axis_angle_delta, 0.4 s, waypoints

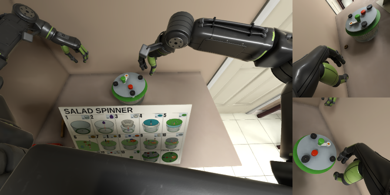R 463 61 230, 0 1 -100, 68 74 1, 31, tips 15 24 124, 24 70 125, 7 70 126, -10 40 66, -21 39 60. L 521 435 195, 0 0 -100, -37 93 0, 27, tips 15 -26 125, 23 -68 125, 6 -68 126, -10 -41 66, -21 -39 59. Base. Head 9 56. Camera 94 13 561, 55 8 -83, 15 -99 0

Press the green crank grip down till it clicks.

right position: -0.5 -9.8 -0.3; rotation: -0.05 0.03 -1.00 7.5; gripper: 3.2; thumb: 0.0 0.0 0.0; index: 0.0 0.0 0.0; ring: 0.0 0.0 0.0; little: -0.1 0.0 0.0
left position: 0.0 0.0 0.0; gripper: 2.7; thumb: 0.0 0.0 0.0; index: 0.0 0.0 0.0; middle: 0.0 -0.1 0.0; ring: 0.0 0.0 0.0; little: 0.0 0.0 0.0
base: 0.0 0.0 0.0
